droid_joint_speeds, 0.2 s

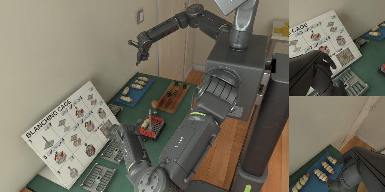R joints 103 44 -121 89 67 -72 137, 614 -299 217, 26 23 -94, 21 -96 -18, 21, tips 12 16 104, 13 63 105, 5 37 62, -8 34 55, -18 33 50. L joints 22 70 -50 123 34 -34 59, 448 204 130, 7 -36 -93, -98 17 -14, 18, tips 14 -18 91, 14 -61 92, 5 -36 62, -8 -34 55, -18 -33 50. Torso joints 850. Base. Camera 15 759 855, 38 -71 -59, -90 -44 -5

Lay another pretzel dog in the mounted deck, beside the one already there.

[0.23, -0.02, -0.33, -0.03, 0.18, 0.10, 0.15, 0.74, 0.000, 0.000, 0.000, 0.000, 0.000, 0.000, 0.000, 0.000, 0.000, 0.000, 0.000, 0.000, 0.000, 0.000, 0.000, 0.00, 0.00, 0.00, 0.00, 0.00, 0.00, 0.00, 0.77, 0.000, 0.000, 0.000, 0.000, 0.000, 0.000, 0.000, 0.000, 0.000, 0.000, 0.000, 0.000, 0.000, 0.000, 0.000, -0.001, 0.000, 0.000, 0.00]
